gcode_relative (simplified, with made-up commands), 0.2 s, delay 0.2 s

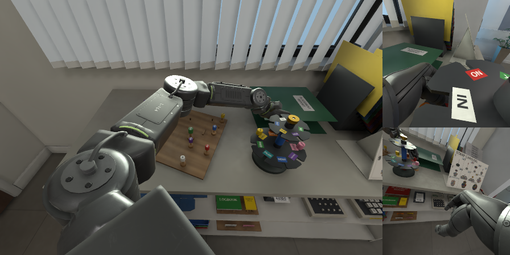R 423 -300 203, -7 26 -96, 97 25 0, 26, tips 13 13 104, 13 66 106, 5 37 62, -8 34 56, -18 33 50. L 673 133 105, -9 -71 -70, -99 12 1, 11, tips 13 -23 105, 13 -56 106, 5 -37 56, -8 -35 50, -18 -34 45. Base. Head 49 45. Camera 107 61 554, 46 54 -70, 76 -65 0

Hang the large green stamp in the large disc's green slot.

T1 G91 G1 X0.0 Y0.0 Z0.0 A0.0 B0.0 C0.0 S25.4
T2 G91 G1 X0.6 Y17.4 Z14.3 A0.7 B0.1 C0.5 S24.9
T2 M100 (thumb) -0.5 7.4 0.0
T2 M100 (index) 0.1 -7.4 0.0
T2 M100 (middle) 0.0 0.0 4.1
T2 M100 (ring) 0.0 2.1 3.1
T2 M100 (little) -0.2 2.0 2.1
